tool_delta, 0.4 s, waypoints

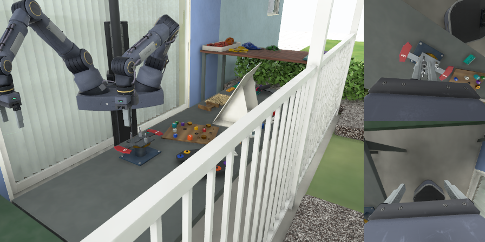R -671 438 1027, 0 100 0, -85 0 53, 103. L -214 441 1031, 0 100 0, 18 0 98, 13. Base. Camera 597, 0 39 92, 100 0 0

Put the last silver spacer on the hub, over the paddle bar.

R500500500 L502498504501500500487 B500500500
